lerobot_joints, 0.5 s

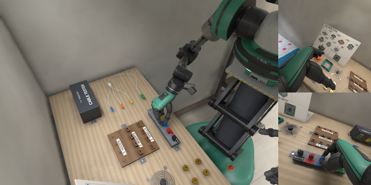R joints 13 30 -22 126 11 -79 60, 480 -146 46, 13 30 -94, 95 -32 3, 0, tips 16 36 124, 17 56 125, 6 45 63, -10 43 56, -22 42 51. L joints 21 33 6 143 37 -90 85, 471 193 283, 45 -66 -60, -81 -59 4, 96, tips 15 12 123, 21 -106 124, 4 -106 125, -13 -107 122, -28 -104 102. Torso joints 241. Base. Camera 847 171 737, -42 -55 -73, -78 63 -2
{"right_j1.pos": 12.9, "right_j2.pos": 30.5, "right_j3.pos": -21.6, "right_j4.pos": 125.9, "right_j5.pos": 11.5, "right_j6.pos": -78.8, "right_j7.pos": 59.8, "right_grip.pos": 0, "right_thumb_x.pos": 16.3, "right_thumb_y.pos": 36.2, "right_thumb_z.pos": 124.1, "right_index_x.pos": 16.9, "right_index_y.pos": 55.6, "right_index_z.pos": 125.3, "right_middle_x.pos": 6.3, "right_middle_y.pos": 44.6, "right_middle_z.pos": 63.0, "right_ring_x.pos": -10.1, "right_ring_y.pos": 43.2, "right_ring_z.pos": 55.5, "right_little_x.pos": -21.9, "right_little_y.pos": 41.5, "right_little_z.pos": 50.8, "left_j1.pos": 20.8, "left_j2.pos": 33.1, "left_j3.pos": 6.0, "left_j4.pos": 143.4, "left_j5.pos": 36.5, "left_j6.pos": -89.8, "left_j7.pos": 85.0, "left_grip.pos": 100, "left_thumb_x.pos": 15.0, "left_thumb_y.pos": 12.0, "left_thumb_z.pos": 123.1, "left_index_x.pos": 21.1, "left_index_y.pos": -105.6, "left_index_z.pos": 124.2, "left_middle_x.pos": 4.0, "left_middle_y.pos": -106.2, "left_middle_z.pos": 125.3, "left_ring_x.pos": -12.6, "left_ring_y.pos": -106.9, "left_ring_z.pos": 121.5, "left_little_x.pos": -28.1, "left_little_y.pos": -104.4, "left_little_z.pos": 102.2, "t1.pos": 241.0, "forward.pos": 0.0, "left.pos": 0.0, "turn_left.pos": 0.0}

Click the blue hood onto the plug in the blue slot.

{"right_j1.pos": 12.5, "right_j2.pos": 30.4, "right_j3.pos": -21.8, "right_j4.pos": 125.2, "right_j5.pos": 11.2, "right_j6.pos": -77.9, "right_j7.pos": 59.8, "right_grip.pos": 0, "right_thumb_x.pos": 22.4, "right_thumb_y.pos": 75.6, "right_thumb_z.pos": 101.9, "right_index_x.pos": 24.9, "right_index_y.pos": 18.3, "right_index_z.pos": 101.2, "right_middle_x.pos": 6.3, "right_middle_y.pos": 44.6, "right_middle_z.pos": 65.0, "right_ring_x.pos": -10.0, "right_ring_y.pos": 43.3, "right_ring_z.pos": 56.6, "right_little_x.pos": -21.9, "right_little_y.pos": 41.5, "right_little_z.pos": 51.8, "left_j1.pos": 20.9, "left_j2.pos": 33.1, "left_j3.pos": 5.9, "left_j4.pos": 143.3, "left_j5.pos": 36.5, "left_j6.pos": -89.8, "left_j7.pos": 85.0, "left_grip.pos": 100, "left_thumb_x.pos": 15.0, "left_thumb_y.pos": 12.0, "left_thumb_z.pos": 123.1, "left_index_x.pos": 21.1, "left_index_y.pos": -105.6, "left_index_z.pos": 124.2, "left_middle_x.pos": 4.0, "left_middle_y.pos": -106.2, "left_middle_z.pos": 125.3, "left_ring_x.pos": -12.6, "left_ring_y.pos": -106.9, "left_ring_z.pos": 121.5, "left_little_x.pos": -28.1, "left_little_y.pos": -104.4, "left_little_z.pos": 102.2, "t1.pos": 240.9, "forward.pos": 0.1, "left.pos": -0.1, "turn_left.pos": 0.0}
